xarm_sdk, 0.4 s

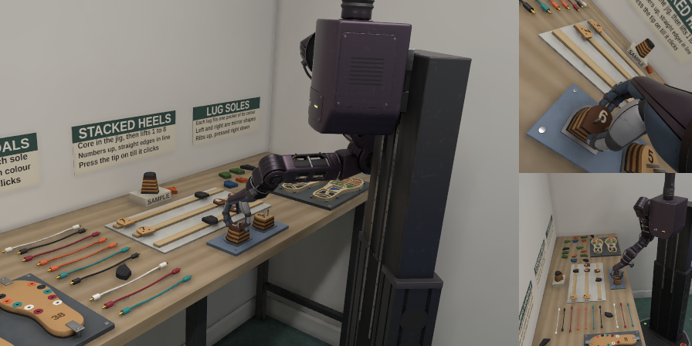R 253 -224 55, 0 0 -100, 73 -68 0, 42, tips 13 10 104, 20 65 105, 5 65 105, -9 35 47, -18 35 43. Base. Camera 363 1028 601, -12 -95 -30, -99 11 5
arm.set_servo_cartesian([252.6, -223.6, 54.7, 179.9, -0.1, 46.9])
arm.set_gripper_position(447)
arm.move_thumb(12.9, 10.0, 104.4)
arm.move_index(20.1, 64.9, 105.3)
arm.move_middle(5.2, 65.0, 105.4)
arm.move_ring(-8.8, 35.2, 46.9)
arm.move_little(-18.3, 34.9, 42.7)
base.move(0.0, 0.0, 0.0)

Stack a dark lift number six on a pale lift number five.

arm.set_servo_cartesian([252.2, -223.7, 52.3, 179.9, -0.1, 46.9])
arm.set_gripper_position(289)
arm.move_thumb(11.9, 24.0, 102.3)
arm.move_index(19.5, 59.8, 105.0)
arm.move_middle(5.2, 58.5, 103.7)
arm.move_ring(-8.8, 36.2, 46.9)
arm.move_little(-18.0, 34.8, 42.7)
base.move(0.0, 0.1, 0.0)
